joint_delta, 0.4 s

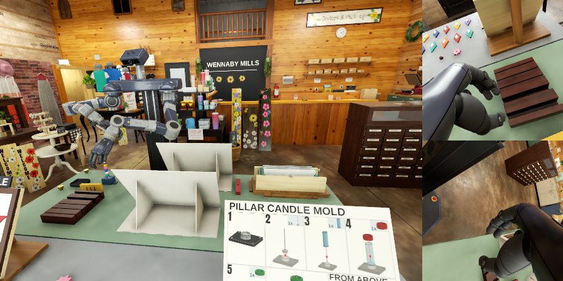R joints 72 81 -95 124 118 -72 -99, 273 -132 1082, 22 27 -94, -76 65 0, 38, tips 15 20 125, 24 73 126, 6 73 125, -10 40 66, -21 39 59. L joints 14 59 -66 80 30 -70 67, 598 -30 1052, 3 -34 -94, -100 -9 0, 28, tips 15 -25 125, 24 -68 126, 6 -68 125, -10 -40 66, -21 -39 60. Torso joints 698. Base. Camera 1426 676 1446, -94 -13 -30, -13 99 -3

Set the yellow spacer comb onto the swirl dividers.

R502500500500501499498499t500500500i500500500m500500500r500500500l500500500 L486472486502465512525499t500500500i499501500m500500500r500500499l500500500 B500500500
